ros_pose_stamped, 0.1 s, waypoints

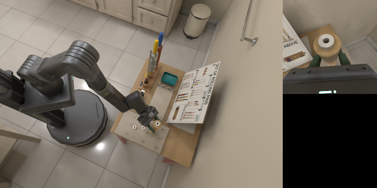R 618 -391 154, 41 -62 -67, -83 -55 0, 49. Base. Camera 454 -541 1092, 13 36 -92, 97 -24 4
pose: {position: {x: 0.6177, y: -0.3909, z: 0.1543}, orientation: {x: 0.805, y: -0.433, z: 0.358, w: 0.191}}
gripper: {position: 0.0490}
base: {forward: 0.0000, left: 0.0000, turn_left: 0.000}

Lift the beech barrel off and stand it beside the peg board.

pose: {position: {x: 0.6175, y: -0.3907, z: 0.1550}, orientation: {x: 0.807, y: -0.429, z: 0.357, w: 0.191}}
gripper: {position: 0.0658}
base: {forward: -0.0002, left: -0.0003, turn_left: 0.000}
